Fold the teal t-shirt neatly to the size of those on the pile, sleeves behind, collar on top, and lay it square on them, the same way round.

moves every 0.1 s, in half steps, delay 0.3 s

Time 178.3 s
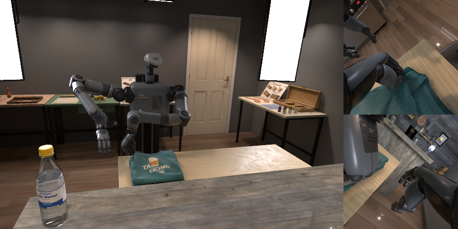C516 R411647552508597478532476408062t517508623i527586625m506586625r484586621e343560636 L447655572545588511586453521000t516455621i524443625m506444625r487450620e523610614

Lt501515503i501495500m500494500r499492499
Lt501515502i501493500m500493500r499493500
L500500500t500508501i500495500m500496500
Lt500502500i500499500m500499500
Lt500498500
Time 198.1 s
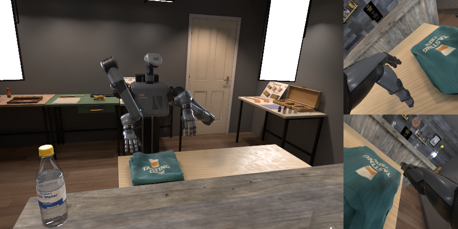C516 R445643556506596474522474406028t558603574i533643597m506653602r478644597e401526603 L527622583500600500477500597096t517513622i529394624m506393625r482392621e574623663

R463458502511500504500e376540555
R463460502513500505500e387550559
R463462502513500505500e404556558
R463464504513500505500e420560555
R461464504514500503500e431562553
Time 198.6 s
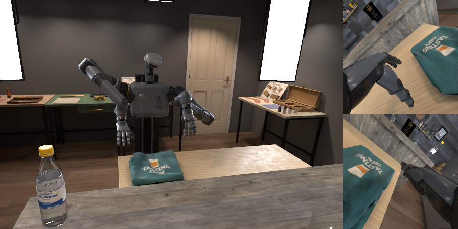C516 R436633557503599484522484404028t558603574i533643597m506653602r478644597e365534617 L527621583500600500477500597096t517513622i529394624m506393625r482392621e573624663

R463468504514498503500e447558545
R463472504511498504500e459552539
R470478502509500503500e471542528
R478484503508500503500
R487490502506500502500
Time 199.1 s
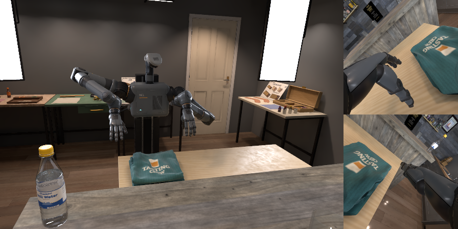C516 R426624559501600496523496403028t558603574i533643597m506653602r478644597e348549631 L527621583500600500477500597096t517513622i529394624m506393625r482392621e573624663

hold
hold
R500500500
hold
R504506501498500499500
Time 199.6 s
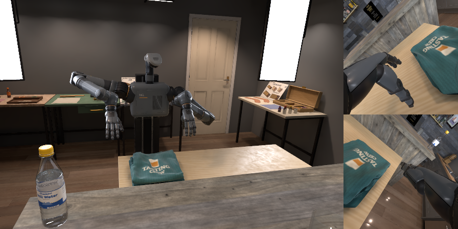C516 R423621559500600500523500403028t558603574i533643597m506653602r478644597e346553633 L527622583500600500477500597096t517513622i529394624m506393625r482392621e573624663

R512514502496500499500
R521522505492500499500
R527530507490500499500e514486477
R532536507490500499500e517486468
R533540507489500496500e524484462
R535540508487500495500e527486457
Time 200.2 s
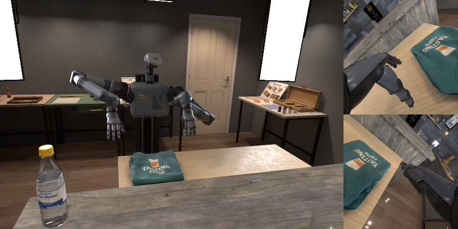C516 R426625560501600496523496403028t558603574i533643597m506653602r478644597e348551630 L527622583500600500477500597096t517513622i529394624m506393625r482392621e574624663

R535538508486500497500e529492453
R535540510486500497500e530500449
R533540509487500495500e533504448
R533540509489500496500
R533538509488500498500
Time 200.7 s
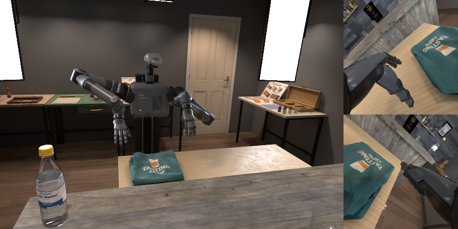C516 R436637561503599483523483404028t558603574i533643597m506653602r478644597e355548618 L527622583500600500477500597096t517513622i529394624m506393625r482392621e574624663

R535538510488500498500
R536538512491500497500
R536538512491500497500
R536536512490500499500
R532536513490500499500
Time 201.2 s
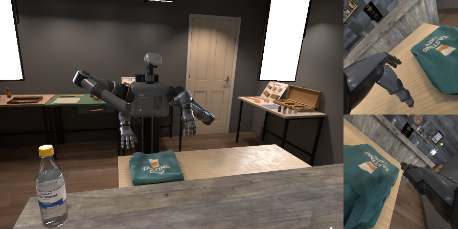C516 R445647564506596473522473406028t558603574i533643597m506653602r478644597e367551603 L527622583500600500477500597096t517513622i529394624m506393625r482392621e574624663

R531536515491498497500e584502452
R523536512491498497500e640458455
R513530505490500499500e661448468
R504528501492502499500e630470483
R500528500e594492492
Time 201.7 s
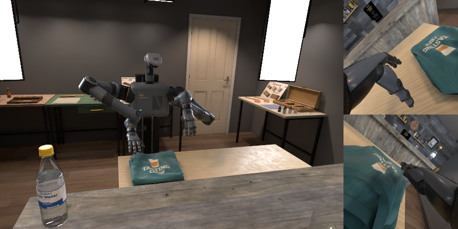C516 R453656567509594466522465409028t558603574i533643597m506653602r478644597e389553589 L527621583500600500477500597096t517513622i529394624m506393625r482392621e574624663

R494528500e569502496 Le512484502
R492526499e558506498
R496524501e555508500
R497522501497500501500e547512499
R498520499e540512501 Le487518495
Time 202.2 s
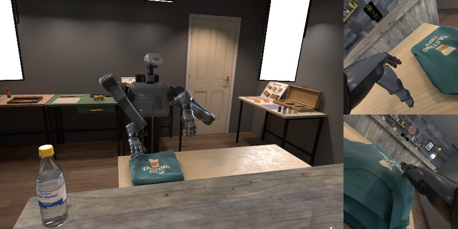C516 R453664566510592462521460411028t558603574i533643597m506653602r478644597e414550587 L527622583500600500477500597096t517513622i529394624m506393625r482392621e575622664

R496518499e535510501
R494514498e528508503
R494514500e525508502
R494512500e520508503
R494510498e516506501
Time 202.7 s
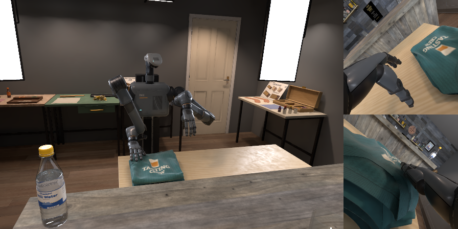C516 R452670566509591460521459411028t558603574i533643597m506653602r478644597e425553587 L527622583500600500477500597096t517513622i529394624m506393625r482392621e573624663

R496506499e514504503
R496504501e510502501
Re506502502
R498502499
hold
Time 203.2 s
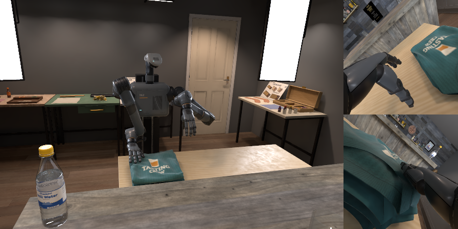C516 R451672566509591460521459411028t558603574i533643597m506653601r478644597e429554588 L527622583500600500477500597096t517513622i529394624m506393625r482392621e573624663

hold
hold
R497504501 Le511482504
R496508501e509506499
R496508499e510506501
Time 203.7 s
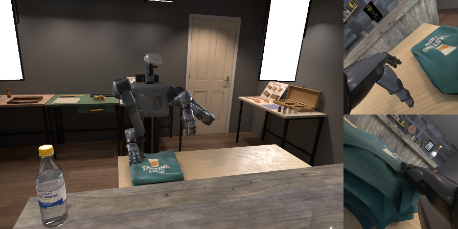C516 R451672566509591460521459411028t558603574i533643597m506653601r478644597e429554588 L527622583500600500477500597096t517513622i529394624m506393625r482392621e574624663

R498506499e508504501
R498504499e504500499
hold
hold
hold
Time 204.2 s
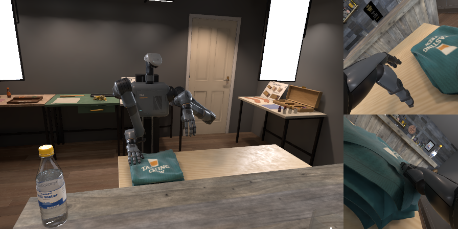C516 R450673566509591460521459411028t558603574i533643596m506653601r478644597e431556588 L527621583500600500477500597096t517513622i529394624m506393625r482392621e575621664

hold
Rm500500501
hold
Rt499500500 Le487516494
Rt498501500
Rm500499501
R500500500t497501500
R500496500m500499500
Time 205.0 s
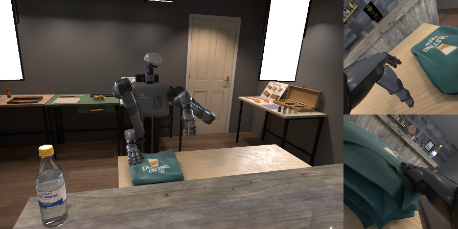C516 R450673566509591460521459411028t557603574i533643596m506654601r478644597e431556588 L527622583500600500477500597096t517513622i529394624m506393625r482392621e574624663

R500490500t497501500
R500484500
R500480500
R500474500503500499500t501500500
R500470500t503499500
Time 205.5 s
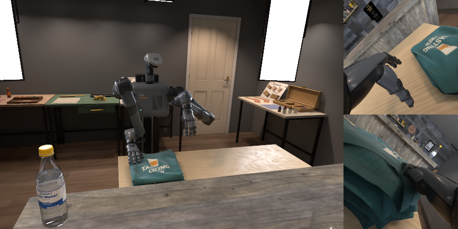C516 R450671566509591460521459411027t554604574i533643596m506652601r478644597e431553588 L527622583500600500477500597096t517513622i529394624m506393625r482392621e574624663

R500468500502500501500t502499500
R498466499t503499500m500501500
R496464499504500501500
R494460498508500503500
R489456496509500503500m500499500
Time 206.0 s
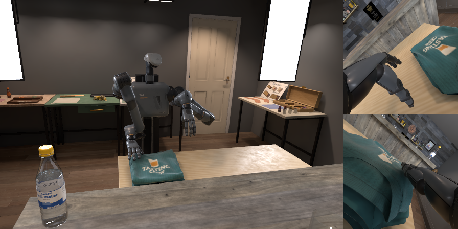C516 R450664566509592462521461411028t556604574i533643597m506653601r478644597e429544592 L527622583500600500477500597096t517513622i529394624m506393625r482392621e574624663

R483452494509500503500m500501498
R477450492512500502500m500500499e416444530
R473450491512500502500e359458524
R468450489510500501500m500499501e331480531
R465452490509500503500e326500544 Le513484500
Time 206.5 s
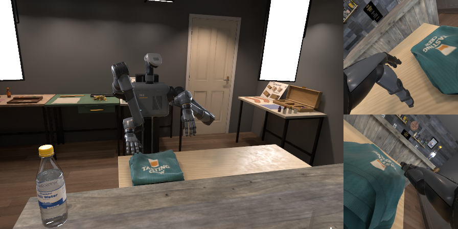C516 R447653565507595469522468408028t558603574i533643597m506653601r478644597e418529600 L527622583500600500477500597096t517513622i529394624m506393625r482392621e574624663

R467452491511500504500e333520555
R471454492511500504500e350534561
R472456490512500502500e376546561 Le487516495
R472460490512500502500e395554561
R470462490511500504500e411558556
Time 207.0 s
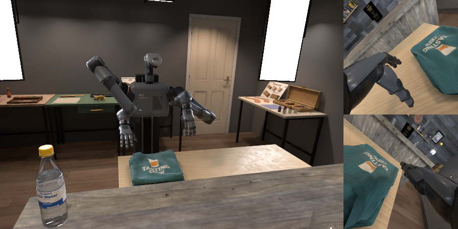C516 R438639563504598479522479405028t558603574i533643597m506653601r478644597e374530612 L527622583500600500477500597096t517513622i529394624m506393625r482392621e575621664

R467462491513500505500e429556554
R467464491513500505500e442552548
R467466491512498502500
R467470491512498502500
R470472494509500503500
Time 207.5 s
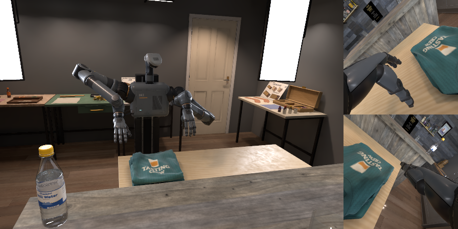C516 R430628561502600491523491403028t558603574i533643597m506653601r478644597e352545627 L527622583500600500477500597096t517513622i529394624m506393625r482392621e574624663

R476478496508500503500
R482484496506500502500
R491492497504500501500
hold
hold
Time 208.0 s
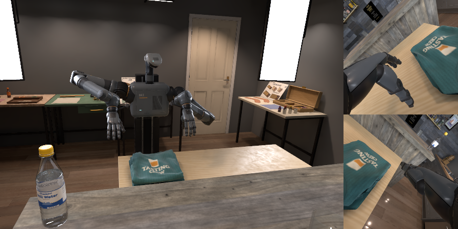C516 R423622560501600499523499403028t558603574i533643597m506653601r478644597e346553634 L527622583500600500477500597096t517513622i529394624m506393625r482392621e574624663

hold
Rt503498501i500498502m500500501
Rt518482511i499491510m500494506r500498503
Rt521453529i498481517m500479516r501490510
Rt501424544i497473521m500470519r502478518
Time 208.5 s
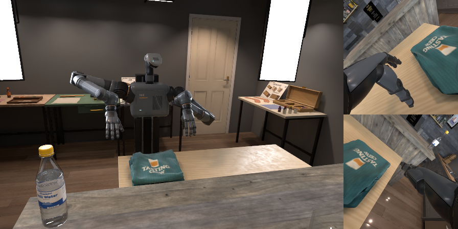C516 R423621559500600500523500403029t560602574i533642598m506653601r478644597e346553634 L527622583500600500477500597096t517513622i529394624m506393625r482392621e574624663

Rt458409541i497474517m500462516r503474518
Rt443426523m500473509r502480512
Rt454458507i499489505r502484507
Rt479478497m500495501r501489504
Rt489491497
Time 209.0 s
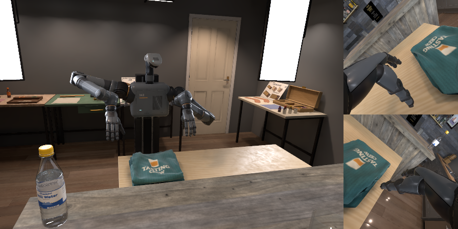C516 R423622559500600500523500403087t543509625i530611621m506612624r481618617e346553634 L527622583500600500477500597096t517513622i529394624m506393625r482392621e574624663

hold
Rt495498499
hold
hold
hold
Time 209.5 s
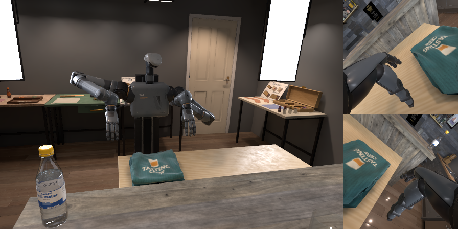C516 R423621559500600500523500403096t517487622i529606623m506607625r482607621e346553634 L527622583500600500477500597096t517513622i529394624m506393625r482392621e574624663

hold
hold
hold
hold
hold
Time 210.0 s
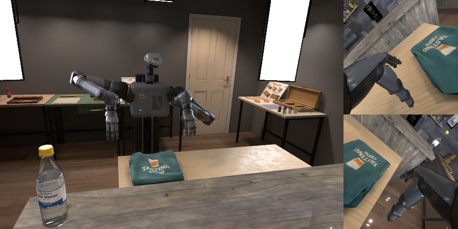C516 R423621559500600500523500403096t517487622i529606623m506607625r482607621e346553634 L527622583500600500477500597096t517513622i529394624m506393625r482392621e574624663

hold
hold
hold
hold
hold
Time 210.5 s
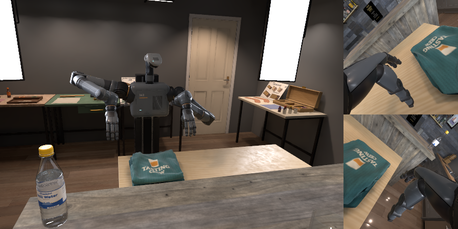C516 R423621559500600500523500403096t517487622i529606623m506607625r482607621e346553634 L527622583500600500477500597096t517513622i529394624m506393625r482392621e574624663

done
